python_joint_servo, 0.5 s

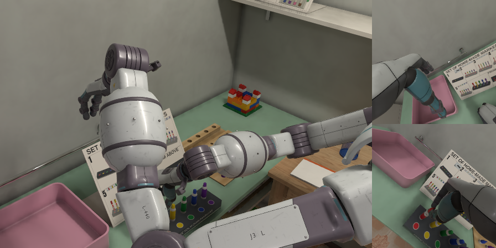R joints 61 8 -72 96 13 -88 66, 630 209 148, 2 -1 -100, 99 12 1, 0, tips 22 44 153, 24 73 155, 9 56 79. L joints 67 44 -28 104 47 -96 29, 752 316 465, 0 0 -100, -100 0 0, 119, tips 22 14 152, 30 -130 154, 6 -130 154. Torso joints 541. Base. Camera 22 889 1050, 52 -67 -54, -77 -64 6
right.servo_j([1.056, 0.134, -1.252, 1.676, 0.222, -1.543, 1.151])
right.gripper.move(0.000)
right.move_thumb(0.022, 0.044, 0.153)
right.move_index(0.024, 0.073, 0.155)
right.move_middle(0.009, 0.056, 0.079)
left.servo_j([1.169, 0.767, -0.485, 1.807, 0.815, -1.683, 0.514])
left.gripper.move(0.119)
left.move_thumb(0.022, 0.014, 0.152)
left.move_index(0.030, -0.130, 0.154)
left.move_middle(0.006, -0.130, 0.154)
torso.move(0.541)
base.move(0.000, 0.000, 0.000)

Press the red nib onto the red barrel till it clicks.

right.servo_j([1.039, 0.134, -1.259, 1.656, 0.206, -1.516, 1.155])
right.move_thumb(0.024, 0.055, 0.150)
right.move_index(0.026, 0.062, 0.151)
